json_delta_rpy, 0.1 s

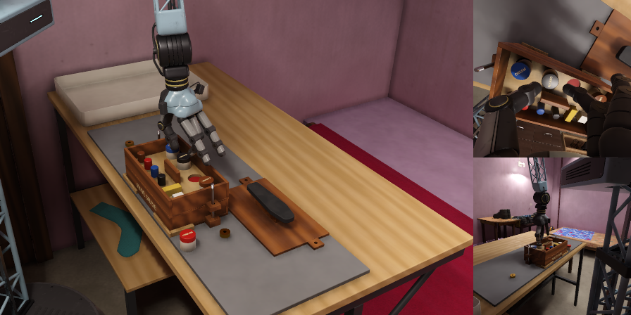R 492 249 144, 5 0 -100, 89 -45 5, 40, tips 0 -33 175, 30 112 167, 0 31 178, -30 113 166. Camera 889 -1025 891, -16 85 -51, 98 20 2

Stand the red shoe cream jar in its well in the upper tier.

{"arm": {"position": {"x": 4.9, "y": -14.8, "z": 4.8}, "rotation": {"roll": -0.1, "pitch": 0.2, "yaw": 0.7}, "index": {"index_x": 0.0, "index_y": 1.9, "index_z": -1.6}, "ring": {"ring_x": 0.0, "ring_y": 0.9, "ring_z": -1.2}}}
